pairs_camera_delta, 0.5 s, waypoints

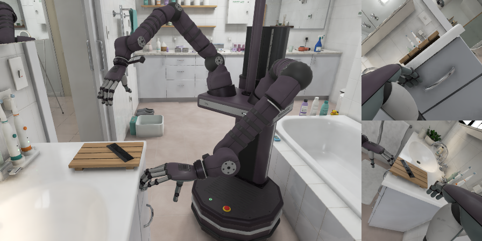R -266 -92 1018, 0 92 39, -27 38 -89, 114, tips 15 -48 120, 21 134 123, 4 134 123, -13 134 119, -31 134 100. L -72 240 781, -59 76 29, 81 53 26, 114, tips 15 25 137, 21 -107 141, 4 -108 141, -13 -110 136, -28 -111 118. Camera 564, 0 -92 -39

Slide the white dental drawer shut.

R: position x=+0 y=+0 z=+0 thumb thumb_x=+0 thumb_y=-1 thumb_z=+0 index index_x=+0 index_y=+0 index_z=+0 middle middle_x=+0 middle_y=+1 middle_z=-1 ring ring_x=+0 ring_y=+0 ring_z=+0 little little_x=+0 little_y=+0 little_z=+0 | L: position x=+73 y=-12 z=+0 rotation rx=+0.1 ry=+0.4 rz=-1.0 thumb thumb_x=+0 thumb_y=+0 thumb_z=+0 index index_x=+0 index_y=-4 index_z=-1 middle middle_x=+0 middle_y=-3 middle_z=+0 ring ring_x=+0 ring_y=+0 ring_z=+0 little little_x=+0 little_y=+0 little_z=+0
